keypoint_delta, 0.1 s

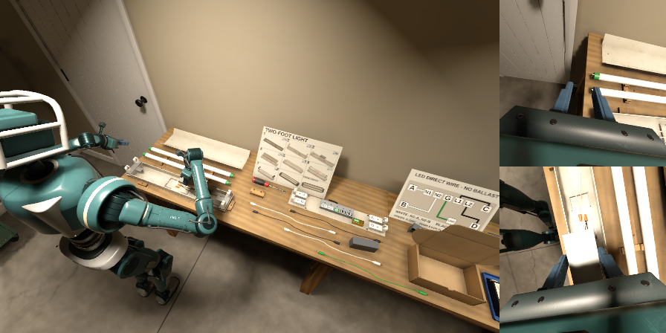R -296 905 697, -32 94 12, 37 1 93, 55. L -717 902 956, 34 67 66, 89 -2 -45, 37. Base. Camera 1050, 1 76 65, 100 -1 0

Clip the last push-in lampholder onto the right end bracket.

R500500500504499508496499490 L500500500 B503530499
